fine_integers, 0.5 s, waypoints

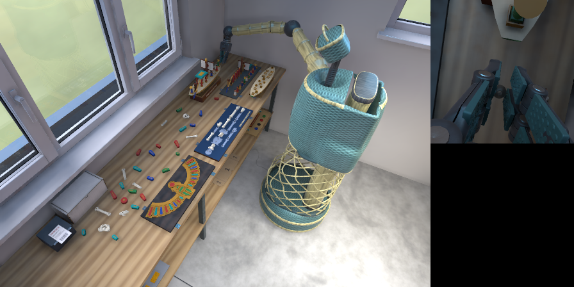R 896 -451 111, 5 28 -96, 99 -15 1, 15. Base. Camera 42 1448 1348, 29 -61 -73, -90 -44 1
89610,-45145,11064,-22250,-19234,-3285,1517,0,0,0

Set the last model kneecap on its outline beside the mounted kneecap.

89377,-44722,17390,-22246,-19230,-3283,1156,5,0,5
